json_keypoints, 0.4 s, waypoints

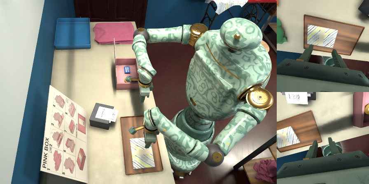R 444 -104 165, 0 0 -100, -33 -94 0, 36. L 527 133 165, 1 -1 -100, -33 -94 1, 63. Base. Camera 832 491 1123, -32 -52 -79, -91 41 10
{"right": {"points": [443.1, -103.6, 285.0, 453.0, -77.7, 164.9, 434.4, -130.4, 165.0]}, "left": {"points": [525.9, 134.6, 284.5, 513.6, 93.8, 165.0, 540.7, 171.9, 164.1]}, "base": [0.0, 0.0, 0.000]}

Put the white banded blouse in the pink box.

{"right": {"points": [443.2, -106.8, 284.5, 452.4, -80.2, 164.5, 434.5, -133.2, 164.4]}, "left": {"points": [524.3, 131.2, 285.1, 513.4, 91.2, 165.2, 539.9, 169.6, 165.1]}, "base": [7.4, 78.1, 0.051]}
